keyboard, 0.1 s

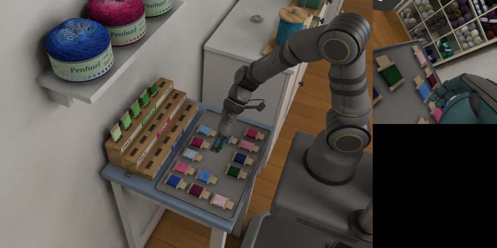R 100 842 692, -25 96 7, -38 -3 -92, 43, tips 13 12 104, 18 67 106, 4 67 105. Base. Camera 922, 0 74 68, 100 0 0

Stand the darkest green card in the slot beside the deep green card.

> d10 f7 s11 k1 l4
